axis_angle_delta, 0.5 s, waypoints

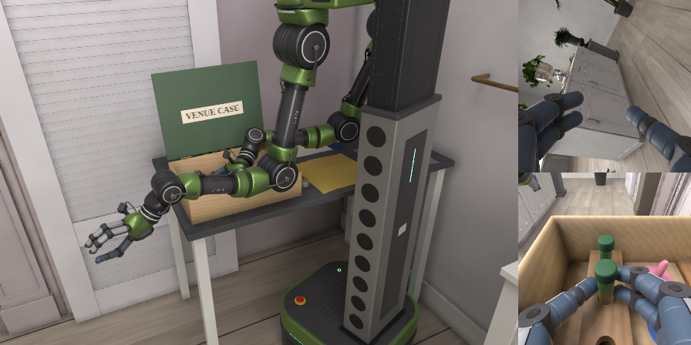R 296 425 67, 27 84 -48, 96 -26 8, 12, tips 0 -14 145, 12 15 146, -12 15 147. L 193 843 105, 2 98 -22, 31 -21 -93, 44, tips 0 31 146, 12 -30 147, -12 -30 146. Base. Camera -662 1035 715, 67 -58 -46, -67 -74 -4

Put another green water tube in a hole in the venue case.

right position: 0.0 0.0 0.1; rotation: 0.63 0.77 0.02 0.6; gripper: 3.9; thumb: 0.0 -1.5 0.0; index: 0.0 1.3 0.0; middle: 0.0 1.3 0.0
left position: 0.0 0.0 0.0; gripper: 4.4; thumb: 0.0 0.0 0.0; index: 0.0 -0.1 0.0; middle: 0.0 -0.1 0.0
base: 0.0 0.0 0.0
